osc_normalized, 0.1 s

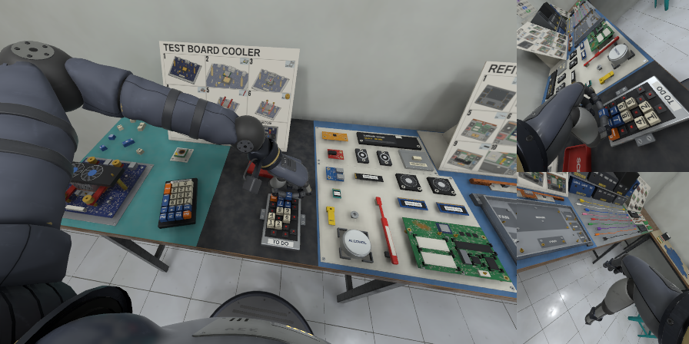R 109 -700 1007, 0 0 -100, 53 -85 0, 96, tips 15 -12 123, 21 106 124, 4 106 125, -13 107 122, -28 104 102. L 409 -25 884, 0 0 -100, -8 100 0, 5, tips 18 -32 106, 18 -60 108, 7 -44 65, -10 -43 57, -22 -41 52. Base. Camera 125 12 1337, 61 10 -78, 16 -99 0

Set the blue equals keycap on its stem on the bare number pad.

[0.000, 0.000, 0.000, 0.000, 0.000, 0.000, -1.00, 0.000, 0.000, 0.000, 0.000, 0.000, 0.000, 0.000, 0.000, 0.000, 0.000, 0.000, 0.000, 0.000, 0.000, 0.000, 0.001, 0.002, -0.018, 0.000, 0.000, 0.000, 1.00, 0.000, 0.000, 0.000, 0.000, 0.000, 0.000, 0.000, 0.000, 0.000, 0.000, 0.000, 0.000, 0.000, 0.000, 0.000, 0.000, 0.000, 0.000]
